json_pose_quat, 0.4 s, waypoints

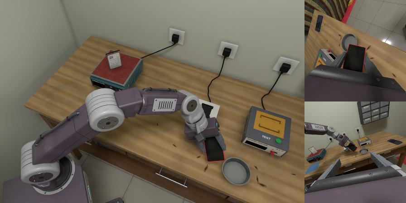R 363 -196 266, 73 60 -32, 62 -78 -4, 110. L 634 77 114, 38 -37 -85, -76 40 -51, 67. Camera 305 -163 888, 20 55 -81, 94 -35 -1
{"right": {"position": [0.363, -0.196, 0.266], "rotation": [0.207, -0.773, -0.256, -0.543], "gripper": 0.110}, "left": {"position": [0.634, 0.077, 0.114], "rotation": [0.074, -0.481, 0.833, -0.263], "gripper": 0.067}}

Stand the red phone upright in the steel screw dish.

{"right": {"position": [0.364, -0.196, 0.266]}, "left": {"position": [0.659, 0.040, 0.122], "rotation": [0.231, -0.337, 0.886, -0.217], "gripper": 0.057}}
